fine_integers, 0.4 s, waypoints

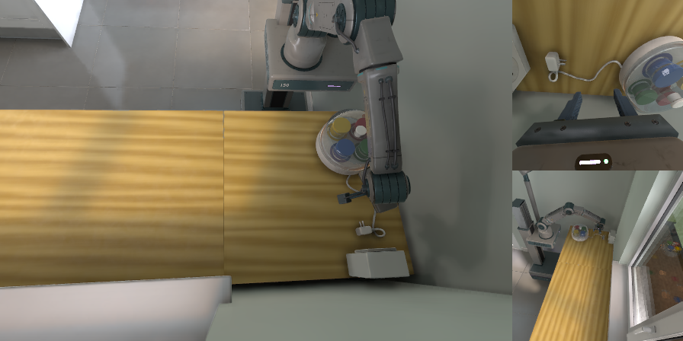R 636 133 137, -19 37 -91, -95 -31 7, 60. Camera 816 -267 827, -34 8 -94, 4 100 8
63566,13311,13712,-23288,17182,5742,5961

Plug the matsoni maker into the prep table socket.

66962,13523,12175,-28195,9558,3342,5961
